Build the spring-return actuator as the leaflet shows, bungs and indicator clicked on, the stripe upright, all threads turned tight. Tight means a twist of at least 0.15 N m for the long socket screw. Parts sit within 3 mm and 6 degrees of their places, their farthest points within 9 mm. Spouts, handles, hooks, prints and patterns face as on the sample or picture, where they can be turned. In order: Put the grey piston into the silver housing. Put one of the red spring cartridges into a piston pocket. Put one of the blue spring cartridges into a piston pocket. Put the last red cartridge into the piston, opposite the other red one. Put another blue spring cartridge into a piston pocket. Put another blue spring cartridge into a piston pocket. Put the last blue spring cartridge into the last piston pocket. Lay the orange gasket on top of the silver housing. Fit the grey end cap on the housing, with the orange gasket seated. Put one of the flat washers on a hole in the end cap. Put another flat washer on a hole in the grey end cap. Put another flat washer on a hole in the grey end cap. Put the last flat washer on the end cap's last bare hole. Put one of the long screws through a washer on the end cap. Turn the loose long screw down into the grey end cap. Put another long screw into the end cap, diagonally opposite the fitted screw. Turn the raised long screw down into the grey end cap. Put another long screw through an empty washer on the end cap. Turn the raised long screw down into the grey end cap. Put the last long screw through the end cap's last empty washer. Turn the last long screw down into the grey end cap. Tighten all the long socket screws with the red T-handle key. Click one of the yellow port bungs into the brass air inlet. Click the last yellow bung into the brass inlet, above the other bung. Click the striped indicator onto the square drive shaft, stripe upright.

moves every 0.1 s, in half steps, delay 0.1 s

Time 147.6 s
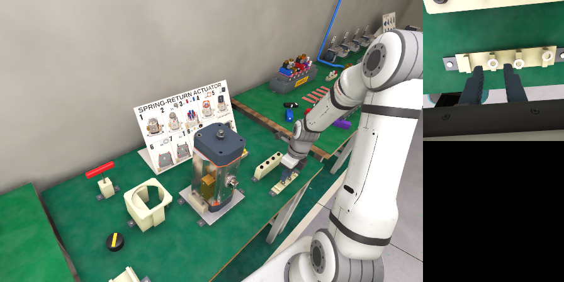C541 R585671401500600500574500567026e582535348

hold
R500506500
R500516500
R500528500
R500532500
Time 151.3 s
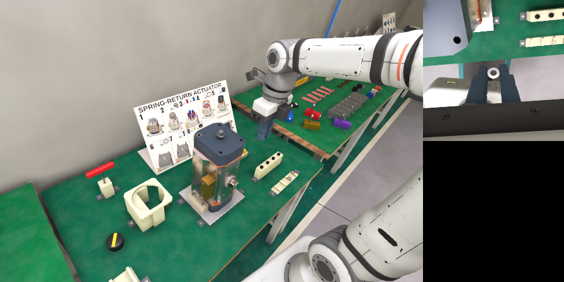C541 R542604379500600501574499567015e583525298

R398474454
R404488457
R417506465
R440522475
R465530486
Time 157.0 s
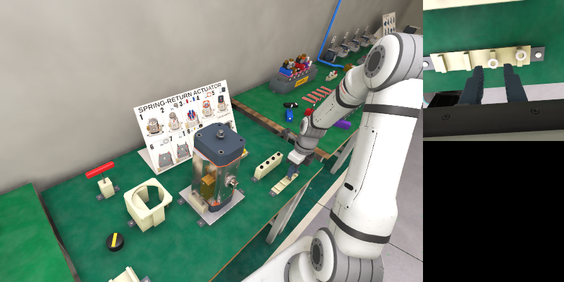C541 R593671406500600500574500567026e586537352

R500526500
R500532500
R500530500
R500520500
R500508500
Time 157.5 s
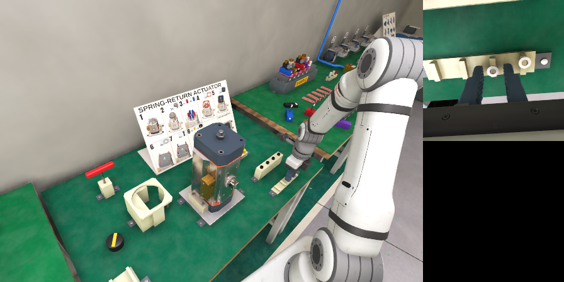C541 R593678406500600500574500567026e586540357

hold
R500500500
R500500500500500500483
hold
hold
hold
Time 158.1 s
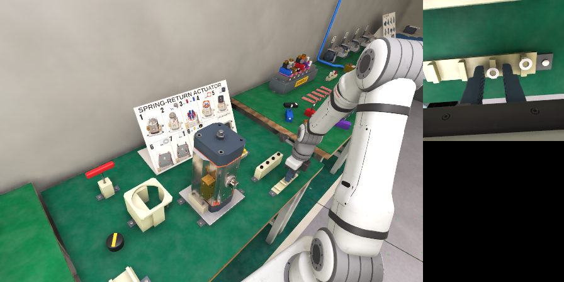C541 R593678406500600500574500567019e586540358

hold
hold
R500492500
R500478500
R492456499
R478432496
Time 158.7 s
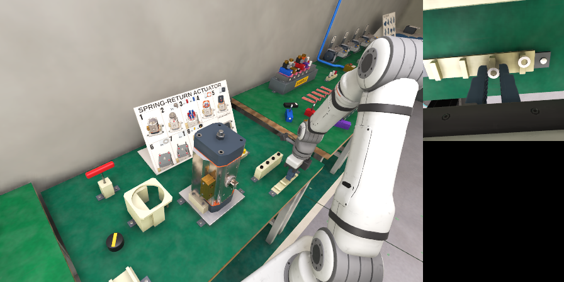C541 R593676406500600500574500567014e586539356

R460416496
R446410494
R434410493
R426412492
R422416491
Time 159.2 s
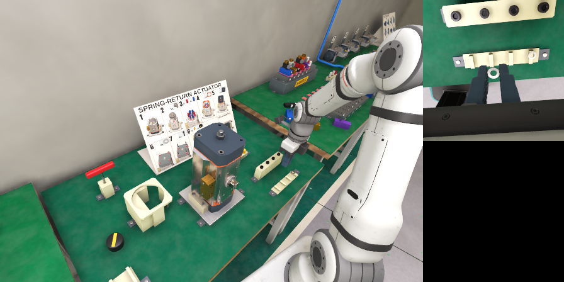C541 R581654405500600501574499567014e580531339

R420418491
R420420491
R419420491
R419422491
R417424491
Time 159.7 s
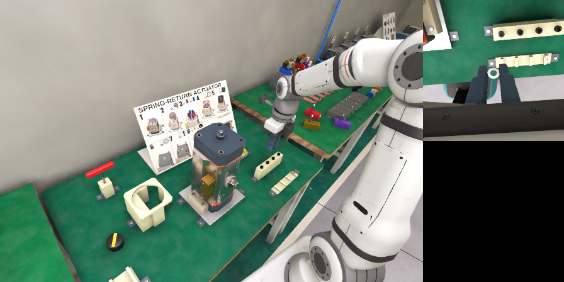C541 R560633403500600501574499567014e576527325

R415426490
R414426492
R414426492
R413428490
R411432490
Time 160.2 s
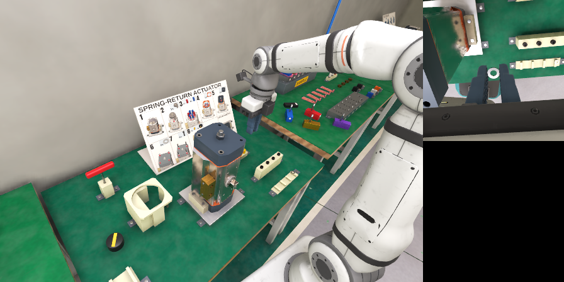C541 R539614400500600501574499567014e574526319

R409436490
R410448492
R419466491
R438490493
R466510496
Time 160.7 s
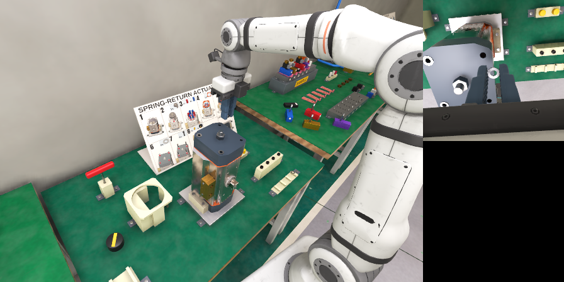C541 R517601398500600500574500567014e569527321

R488518499
R496512500
hold
R500500500
hold
R502504500
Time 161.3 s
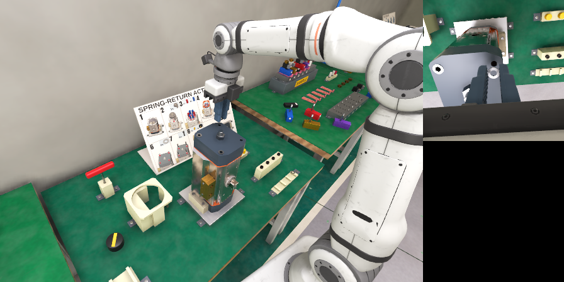C541 R514603398500600500574500567014e567528323

R500512500
R500520500
R500524500
R500522500
R500518500
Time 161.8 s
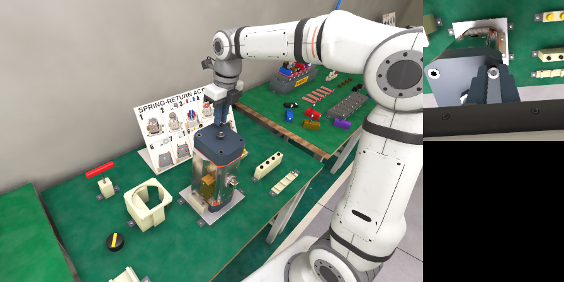C541 R514608398500600500574500567014e566528323

R500510500
R500504500
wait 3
R500500500500500500510
R500500500500500500507
hold
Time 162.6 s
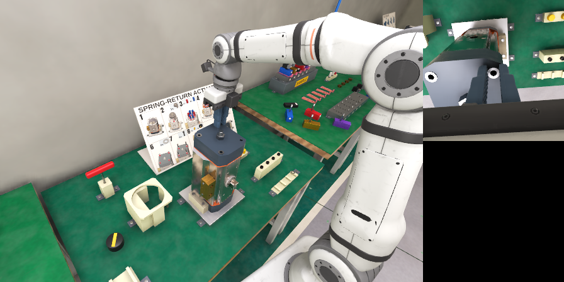C541 R514609398500600500574500567014e566528324

hold
R502498500
R502486500
R502472500
R514456502
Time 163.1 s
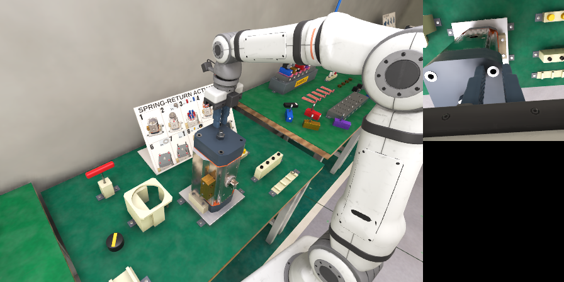C541 R514608398500600500574500567021e566528324

R530452505500500500504
R559472513
R581506517
R593538518
R591554518
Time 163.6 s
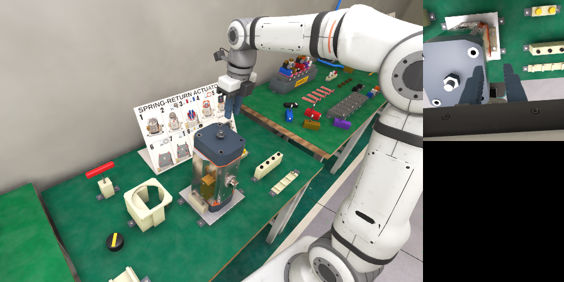C541 R524602400499600500574500567025e570527320

R589564518
R587568518
R585570517
R583572517
R581574517
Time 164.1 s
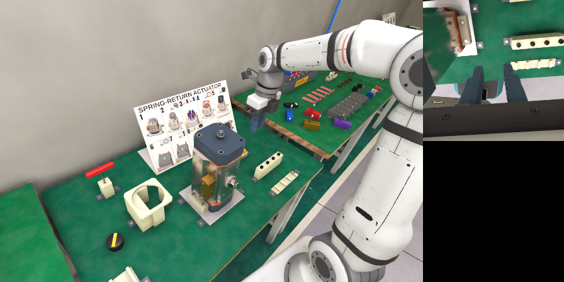C541 R547617404499600500574500567025e574527321

R579574515
R579574515
R579576517
R577576517
R577578515
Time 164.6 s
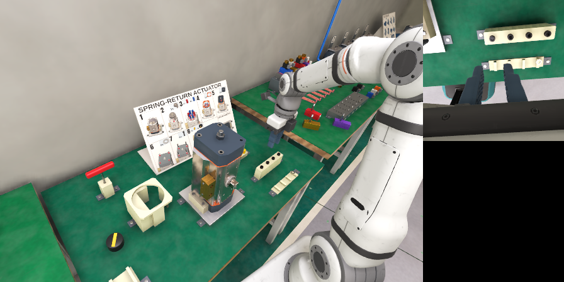C541 R567637409499600500574500567025e576528330

R577578515
R577578517
R575578516
R573576514
R565568513
